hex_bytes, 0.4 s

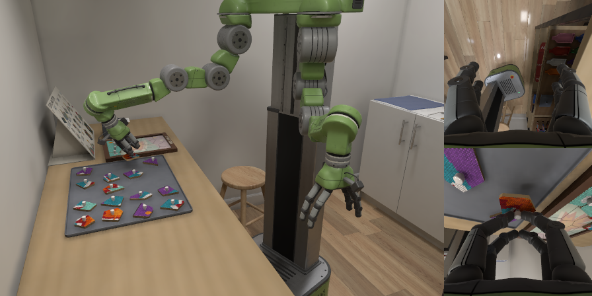R -380 525 1333, 35 87 36, -72 0 70, 8, tips 18 -12 147, 18 12 146, -18 8 144, -18 -7 144. L 284 504 788, 0 100 0, -94 0 -33, 126, tips 18 74 147, 18 -74 147, -18 -74 147, -18 74 147. Base. Camera 601, 0 37 93, 100 1 0

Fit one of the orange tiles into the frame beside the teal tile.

7F382680D8088057FBFFF8008008008008008008008008008008008007D87FF7E880180C8000008008008008008008008008008008008008008688AC81F
